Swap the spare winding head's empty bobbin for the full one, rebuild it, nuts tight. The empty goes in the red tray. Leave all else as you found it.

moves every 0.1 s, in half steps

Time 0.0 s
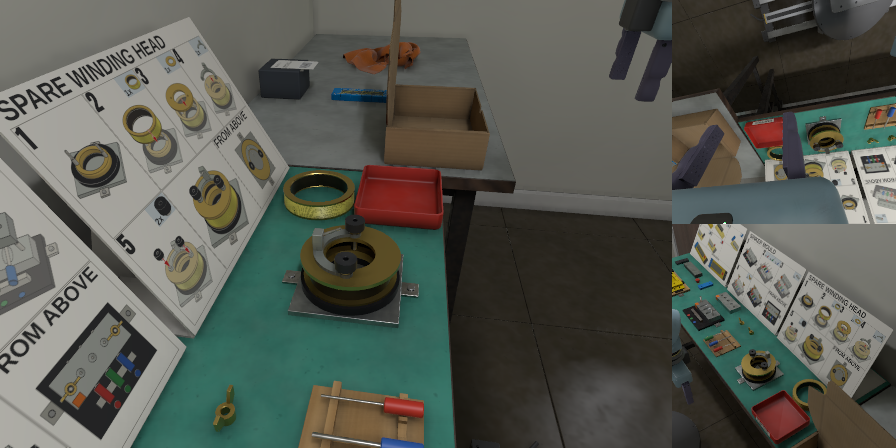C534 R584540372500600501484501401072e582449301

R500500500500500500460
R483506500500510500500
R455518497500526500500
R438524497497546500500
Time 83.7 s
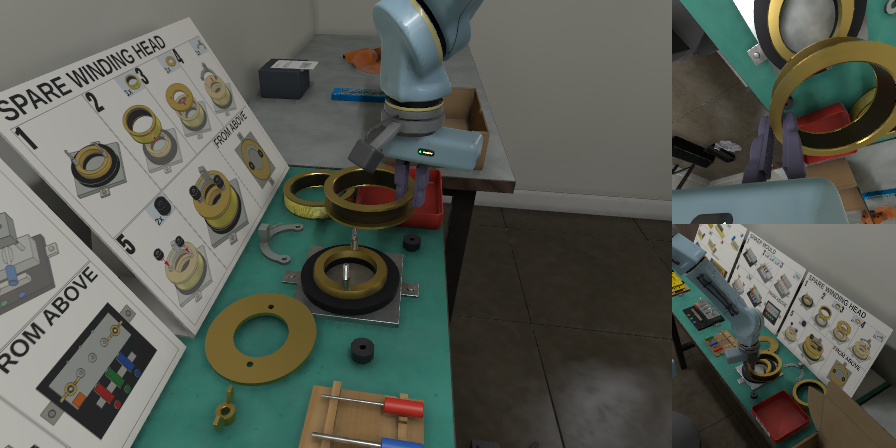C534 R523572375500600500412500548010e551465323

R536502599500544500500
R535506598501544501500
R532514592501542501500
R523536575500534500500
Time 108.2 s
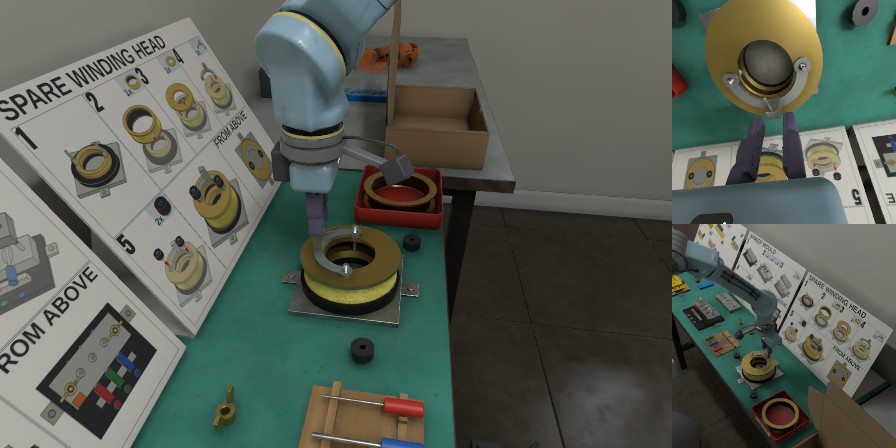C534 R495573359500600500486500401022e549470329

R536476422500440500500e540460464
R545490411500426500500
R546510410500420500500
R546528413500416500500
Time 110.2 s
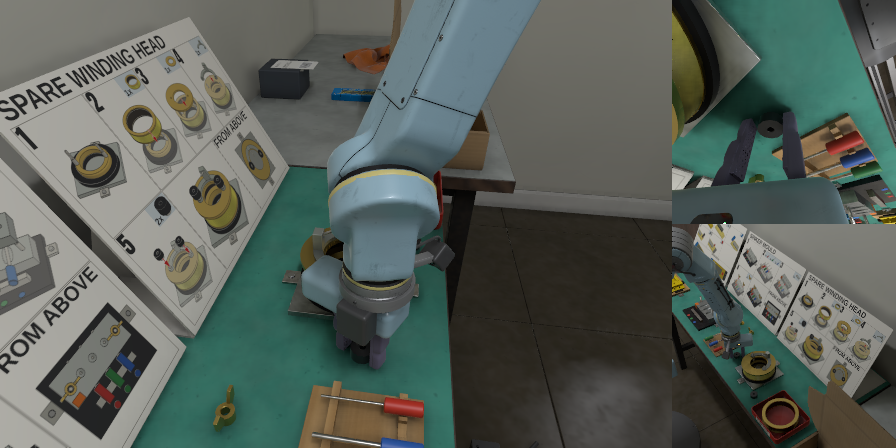C534 R509596330500600500580500440031e545471328

hold
hold
R500500500500500500468
hold
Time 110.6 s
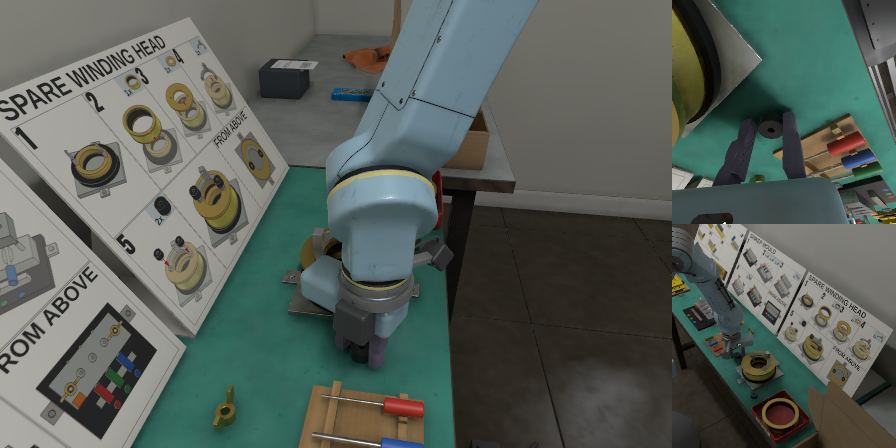C534 R509596330500600500580500440027e544472328

hold
hold
hold
hold
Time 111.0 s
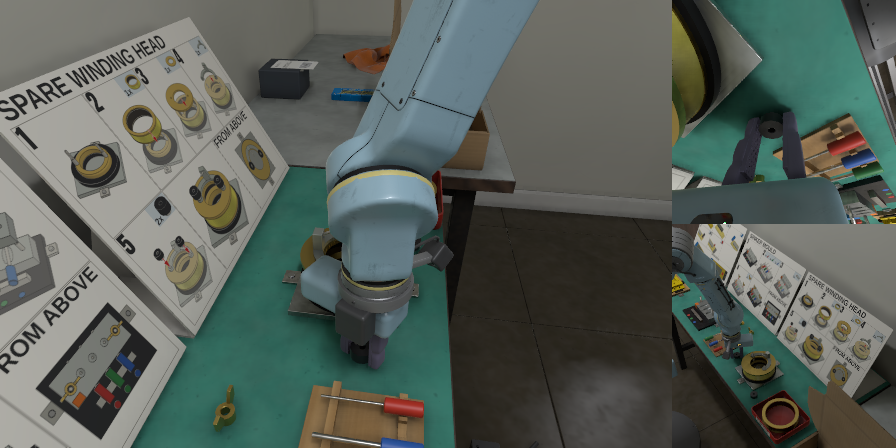C534 R509596330500600500580500440024e544472328

hold
hold
R500480500
R500460500
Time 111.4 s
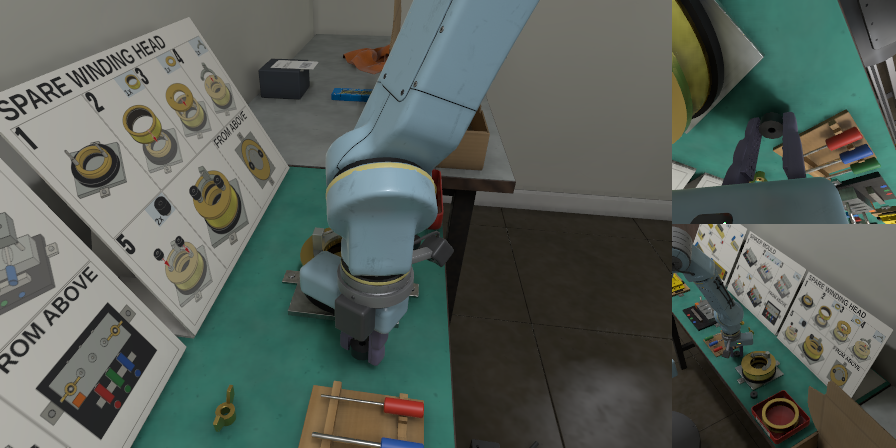C534 R509593330500600500580500440024e546471328

R500446500e545472489
R500442500500496500500e550472488
R500430508500474500500
R500424520500450500500
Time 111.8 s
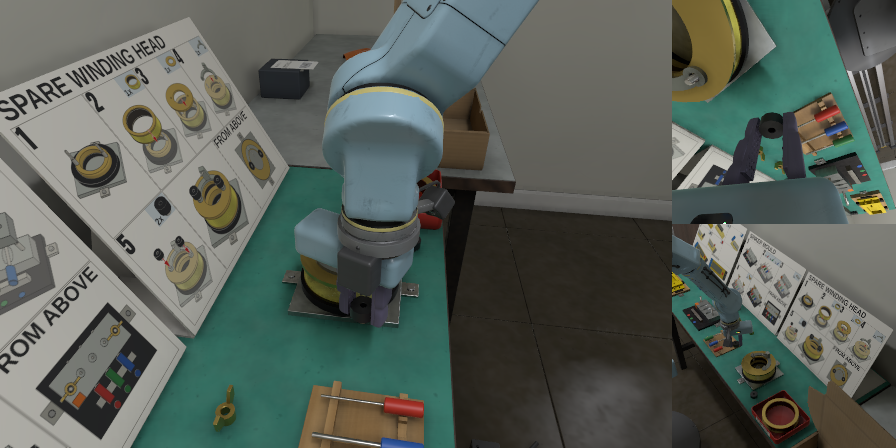C534 R509579331500600501587500451024e557464324

R495432541499436499500e562494515
R491450559497432500500e553512534
R488478576497426500500e534530551
R485508582500424500500e515546564
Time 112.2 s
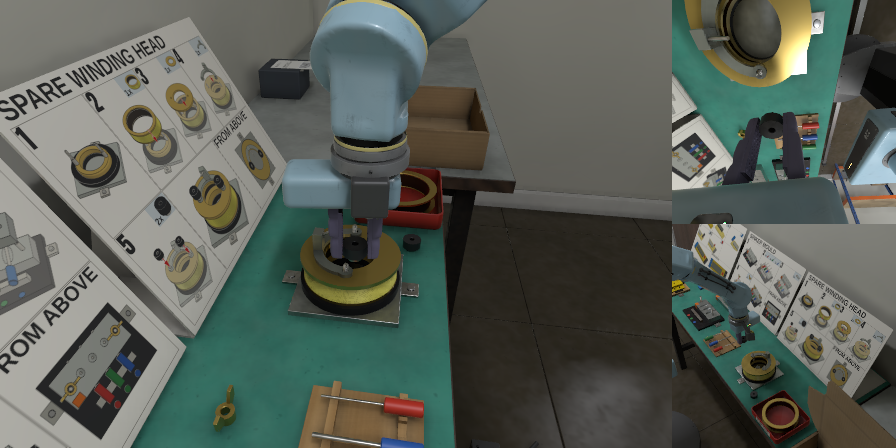C534 R507570345500600500600500503024e568466330

R485532568500436500500
R493544538500458500500
R497534514501476501500
R499516504
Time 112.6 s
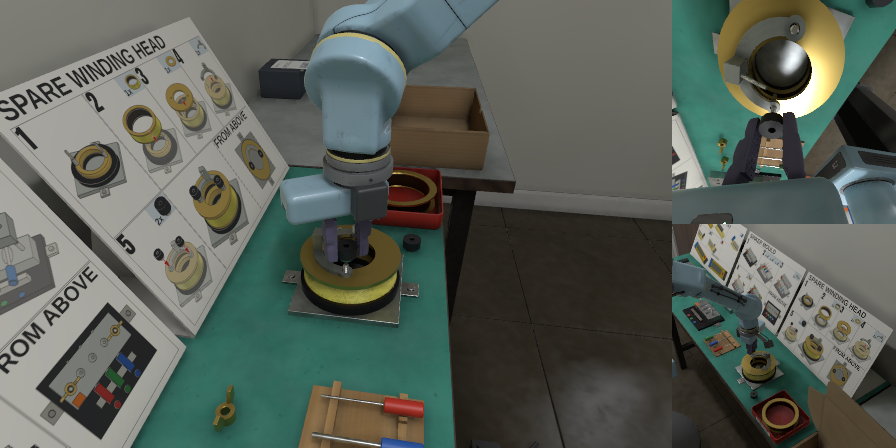C534 R506577353500600500595500531024e567474340

R500502500
hold
hold
R500504500
R500508500
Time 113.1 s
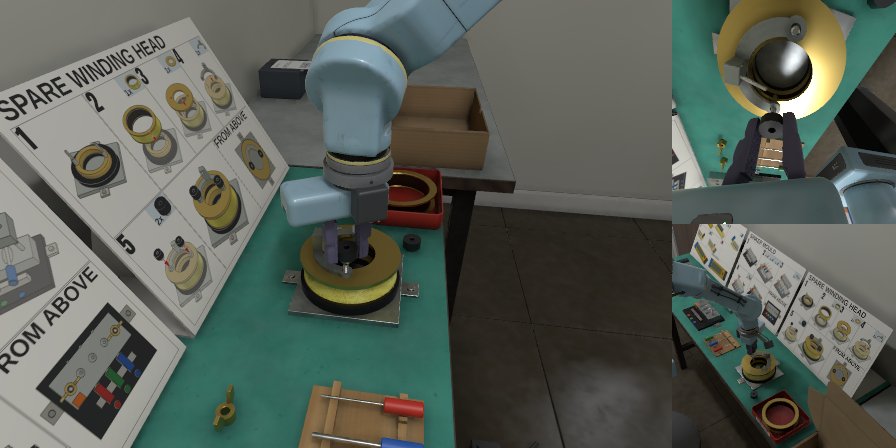C534 R506578353500600500595500530024e567475341

R500510500
R500508500
R499510501
R499512501
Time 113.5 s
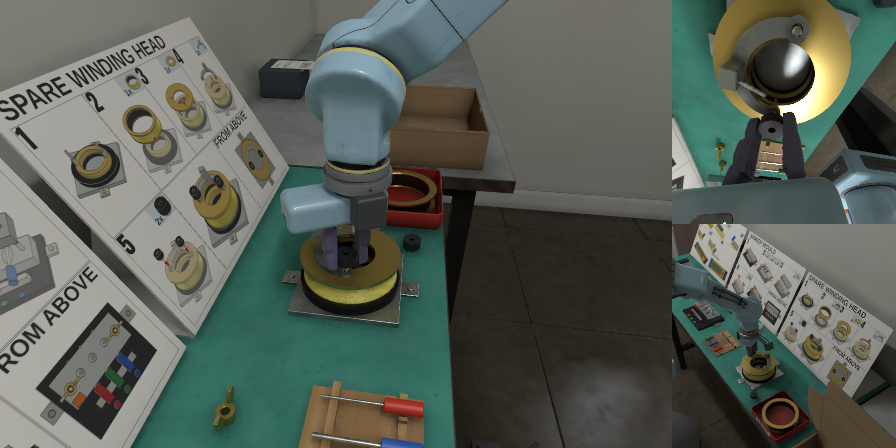C534 R505580353500600500595500531024e566476341

R500510500
hold
hold
R501504499500538500500
R501504493500576500500
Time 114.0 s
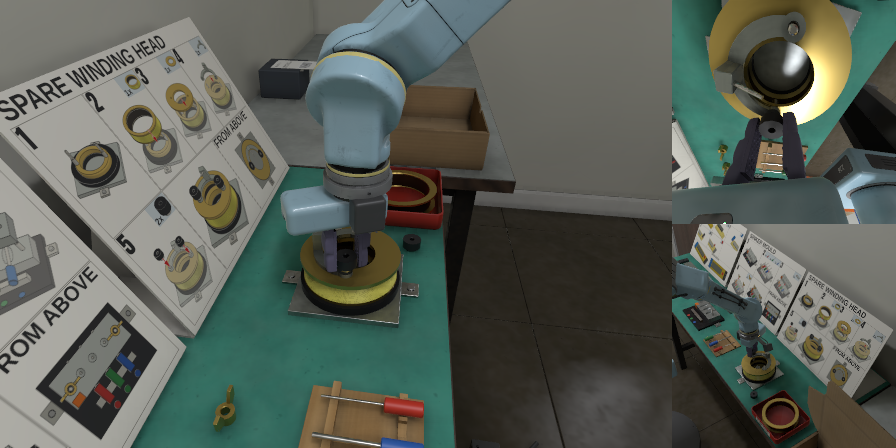C534 R506581352500600500598500519024e565475341

R500504492500594500500
R499504490501600499500
R497504491501604499500e475486477
R494504491500606500500
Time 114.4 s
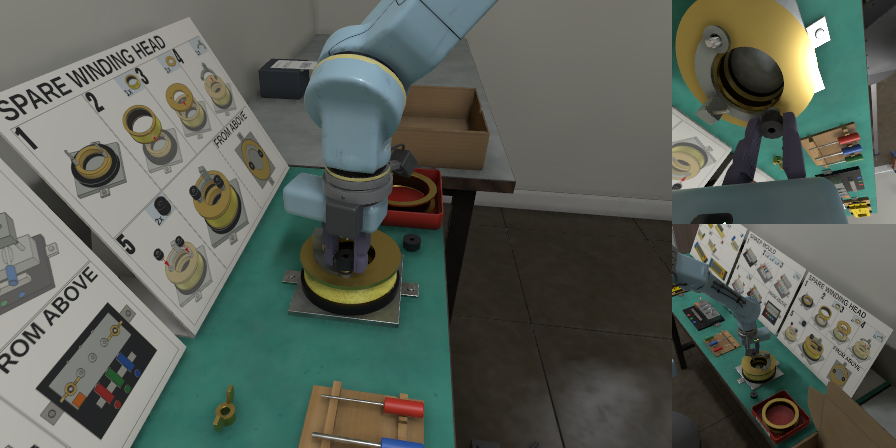C534 R505581350500600500586500449024e561472336

R493504493501610499500
R492506494500612497500
R489506497501614499500
R489506500501614499500
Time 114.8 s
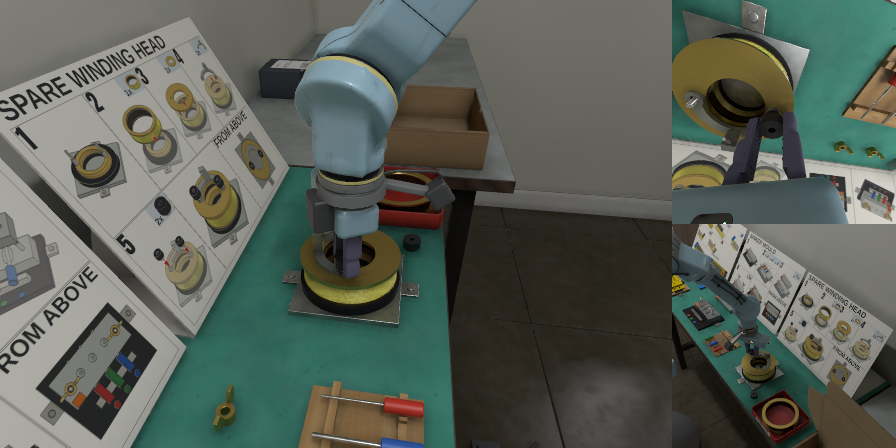C534 R503581349500600500520500402024e553468329

R489506503499614499500
R490506504499612499500e469498480
R490506507500612497500e469500480
R491506508500614497500e468502479
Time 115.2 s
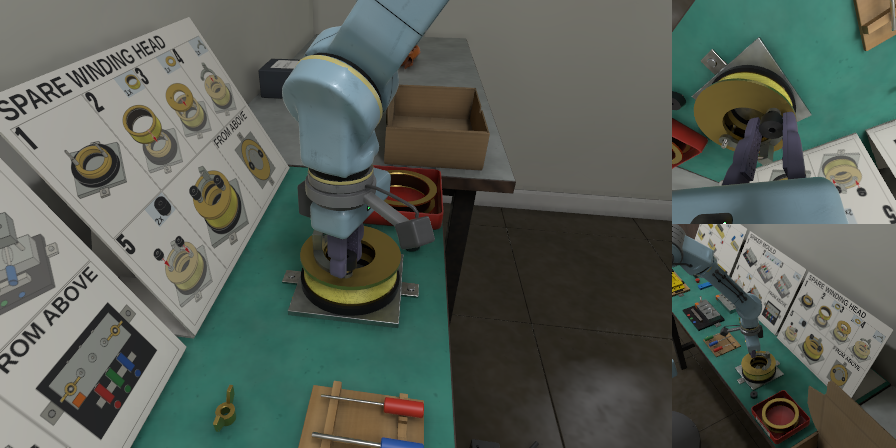C534 R501581349500600500440500420024e547467324

R493506510501614499500e468502479
R494506511501614499500e466502480
R498506513499614499500
R500506514499612499500
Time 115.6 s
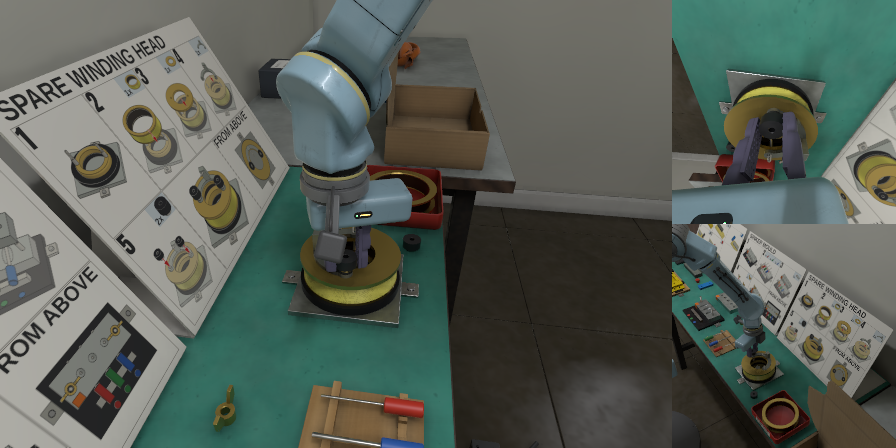C534 R500581351500600500400500493024e541467319

R501506513500614497500
R504506513500612497500
R507506510501614499500
R508506509501612499500
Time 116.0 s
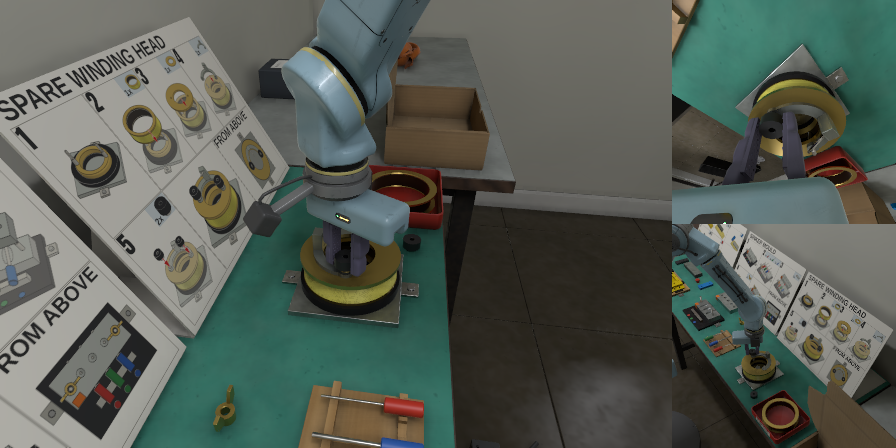C534 R500581354499600500429500571024e534467314

R510506507500612497500
R511506506500610497500e475506480
R511506503500608497500
R510506501500596497500
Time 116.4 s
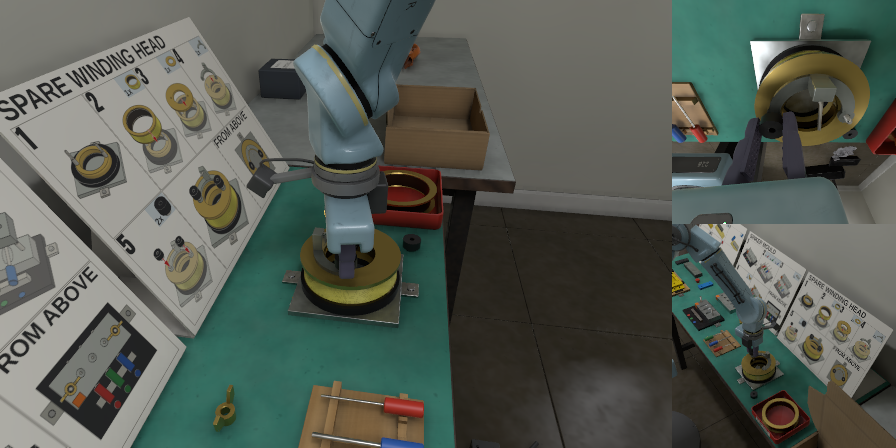C534 R503581355500600500505500600024e529468308

R506506500501564499500
R503506500500526500500
hold
hold
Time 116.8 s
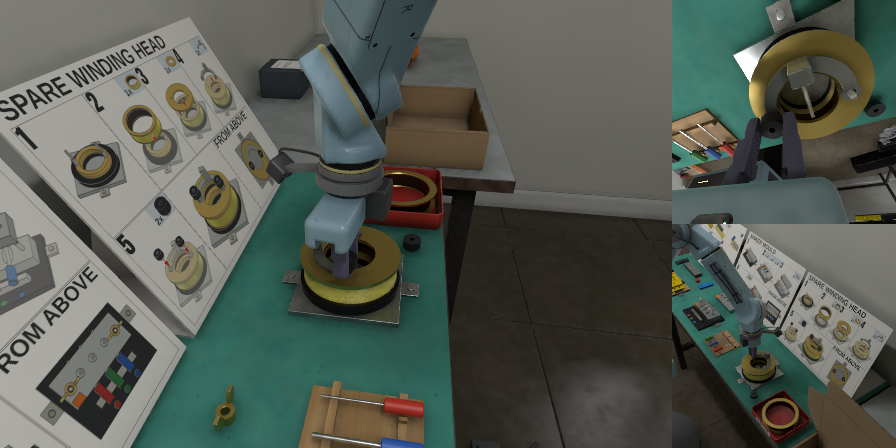C534 R504581355500600500533500595024e527468306

R501504504500500500510
R501500507500496500507
R499500507500470500500
R493500501500438500500
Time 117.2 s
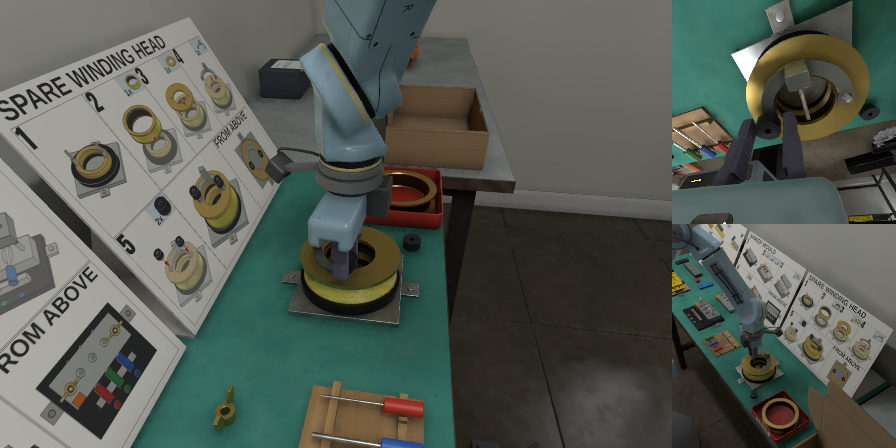C534 R504581356500600500524500597031e528468307

R489500500500412500500
R484500498500396500500
R484500496499390501500e528498528
R487500493499390501500e529498530
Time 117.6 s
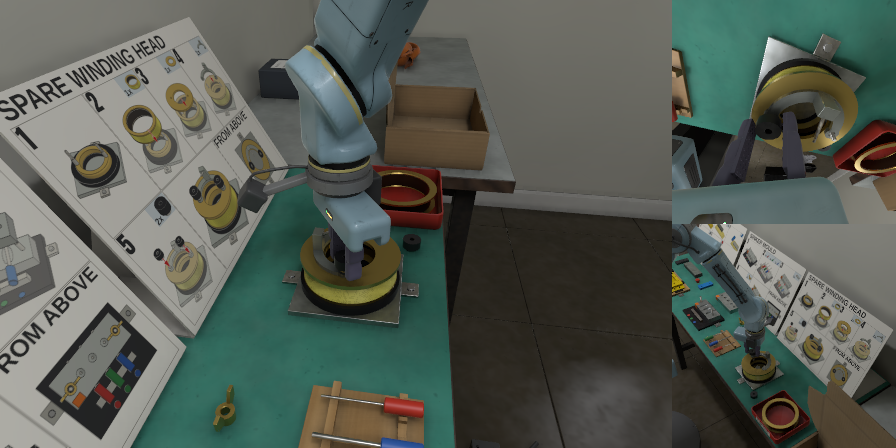C534 R501581355500600500461500592031e532468312

R492500491500388500500e527496524
R492500486500390500500
R494500486499388501500
R499500487499390501500
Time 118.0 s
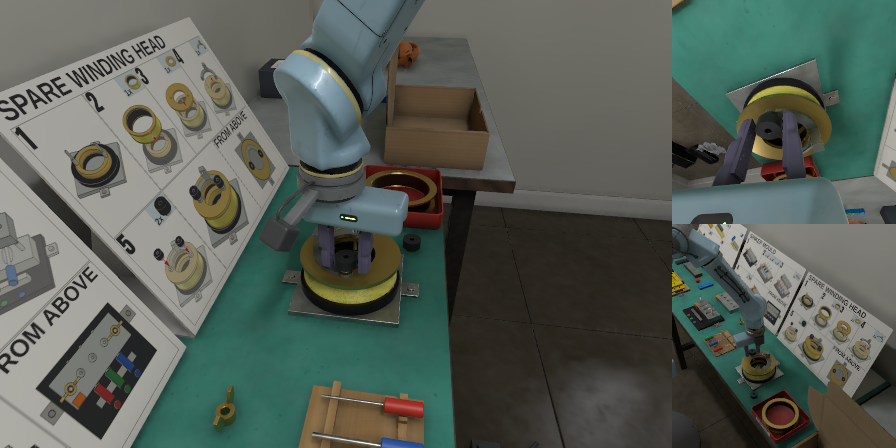C534 R499581352500600500402500521031e538467317

R500500486500388500500
R503500486500392500500
R507500487500392500500
R511500489499390501500e534500526
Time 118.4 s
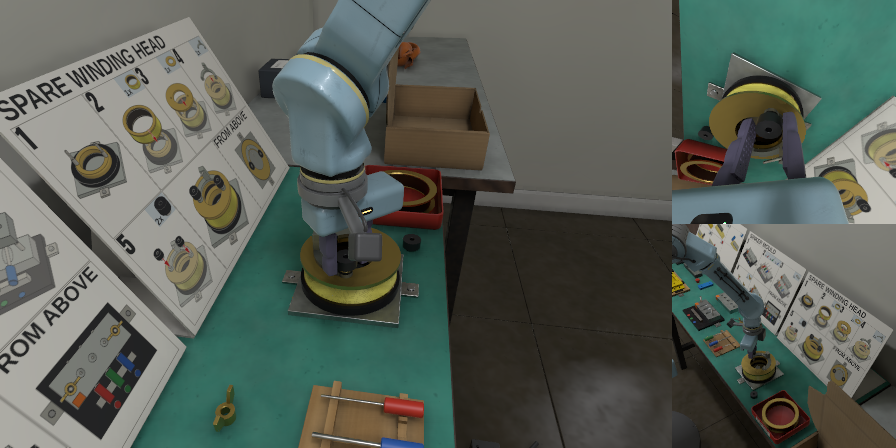C534 R500581350500600500419500441031e543467321

R511500489499388501500e537502529
R513500493500390500500e535504527
R514500497500388500500
R516500502499390501500
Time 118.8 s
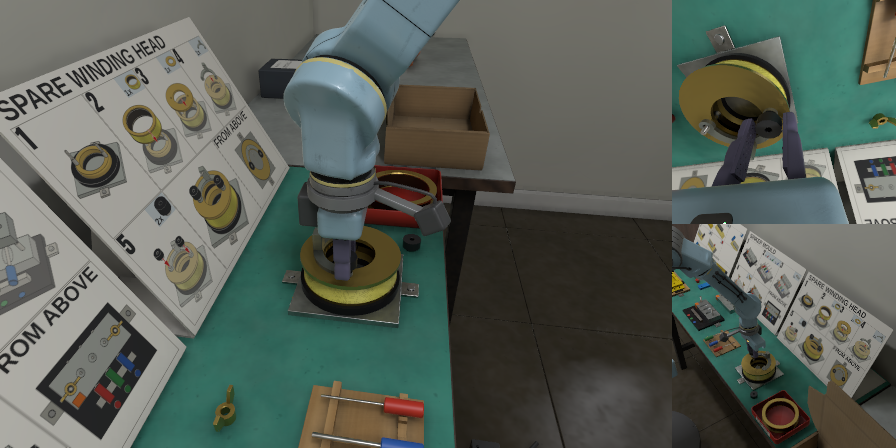C534 R502581348500600500493500400031e551468327

R516500502499392501500
R513500504500392500500
R511500509500392500500
R510502510499392501500
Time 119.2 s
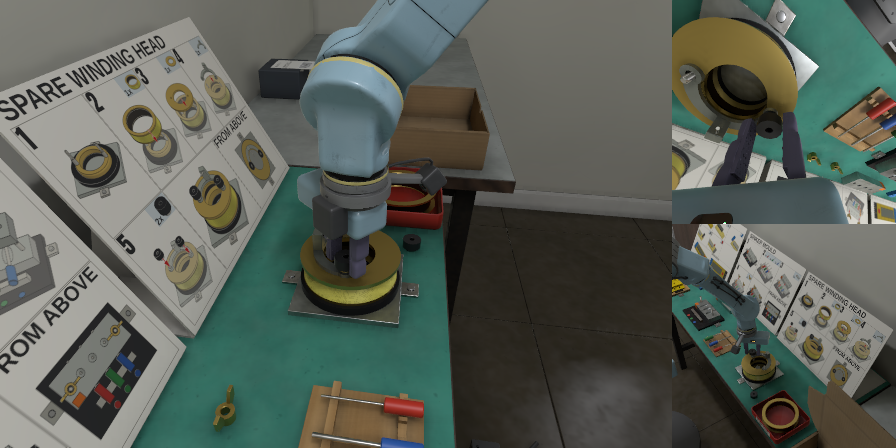C534 R505581349500600500569500428031e558470333

R508500511499396501500
R506500514500398500500e534524534
R501500513500408500500e532528538
R497500511500420500500
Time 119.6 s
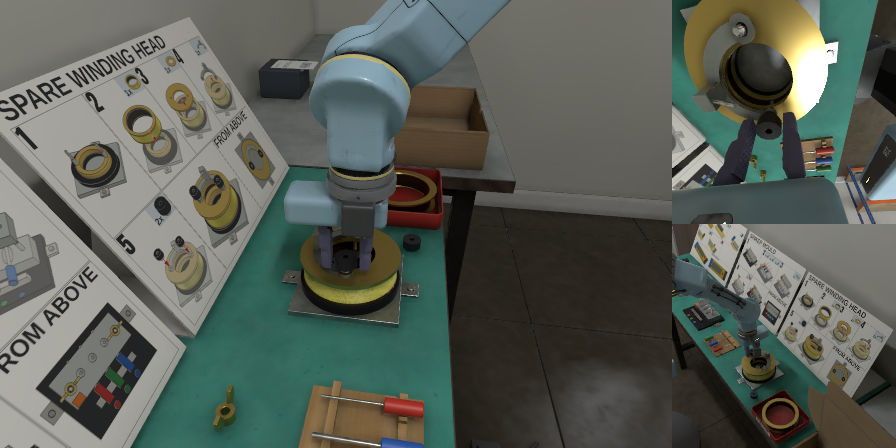C534 R507581352500600500600500495031e565475340

R497500506500446500500
hold
hold
R500500500500500500500
hold
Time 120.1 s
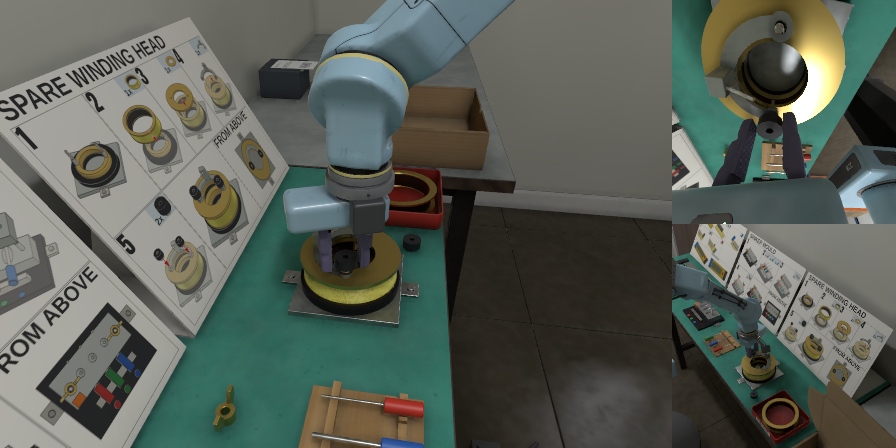C534 R506581352500600500598500519031e566476342

R500500500500500500469
R499500501
R497500500
R500500497499522499500
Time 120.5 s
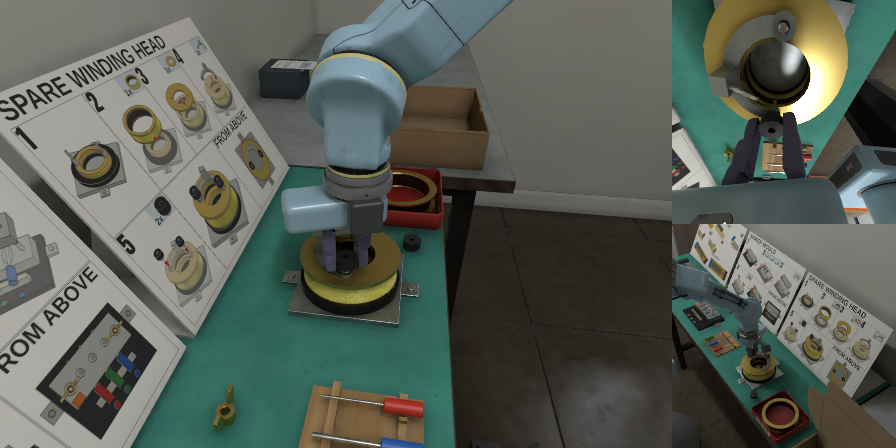C534 R506581352500600500599500517024e566476342

R500500494500554500500
R500500492500580500500e473476467
R499500490500596500500
R496500490501604499500
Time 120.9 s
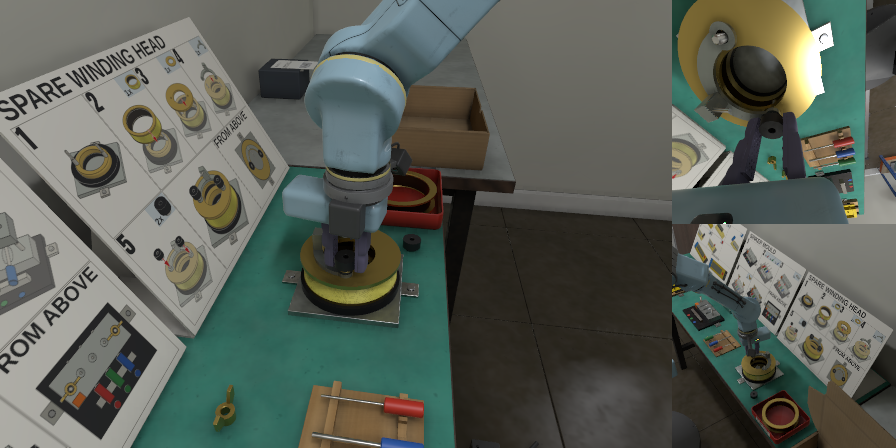C534 R505581350500600500589500455024e561472336

R493500490501606499500
R492500491501606499500
R490500493501610499500
R489500497501610499500
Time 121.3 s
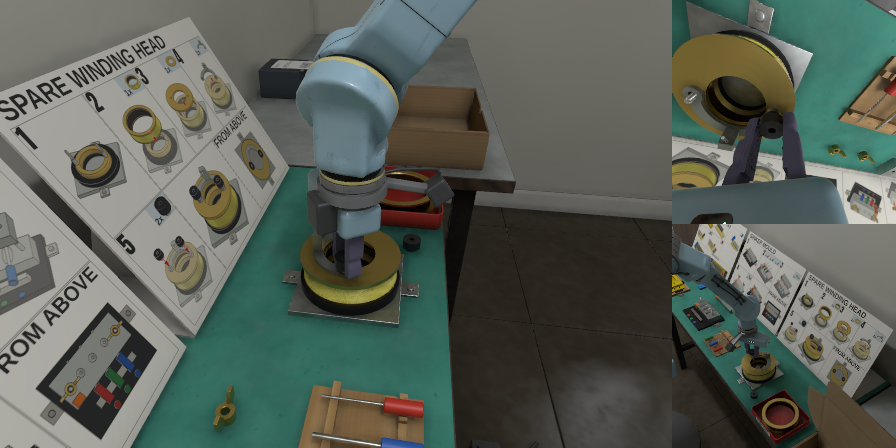C534 R504581349500600500528500404024e554469330

R487500498501612499500
R487500501501612499500
R487500504500610497500
R489500506500610497500e470500481
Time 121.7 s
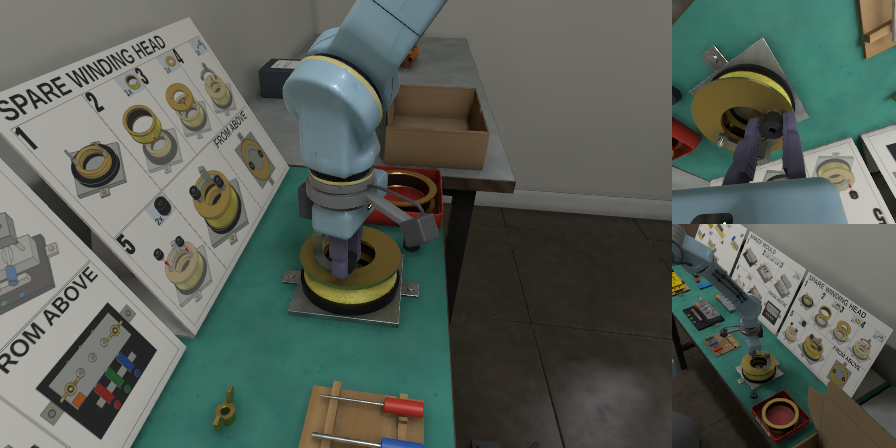C534 R501581349500600500445500416024e547467323

R489500508501610499500
R491500511501610499500
R493500513501608499500
R496502513501612499500
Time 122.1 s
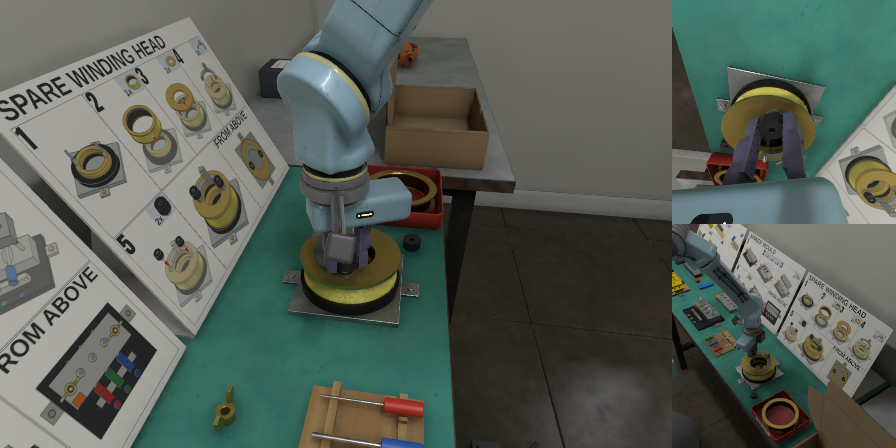C534 R500581351499600500401499486024e541467319

R500502514500612497500
R501502513500610497500
R504502513500610497500
R506502511500610497500e476504481
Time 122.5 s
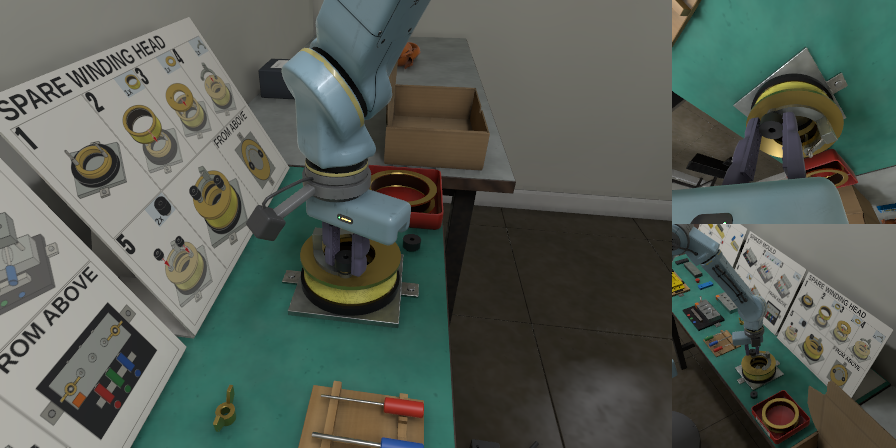C534 R500581353499600500424499565024e534467314

R510502510500610497500
R510502507500610497500
R511502506500610497500
R511502503499602499500
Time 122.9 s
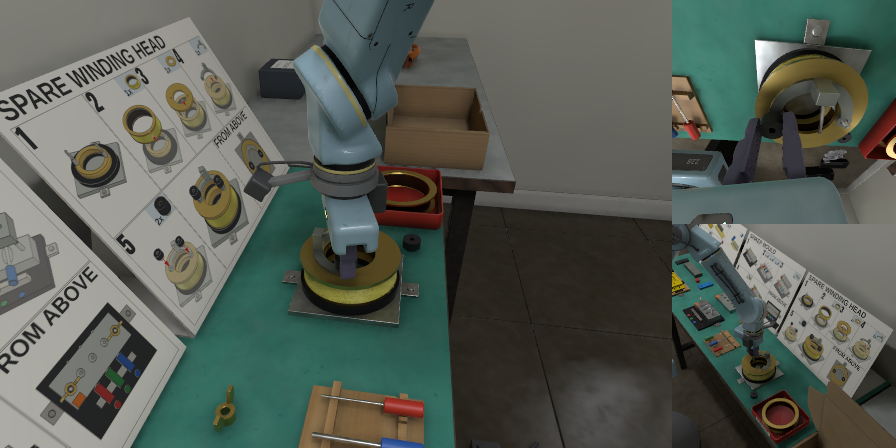C534 R502581355499600500497500600024e529468308

R510502501499588499500
R507502501499558499500
R503502500499528499500
hold
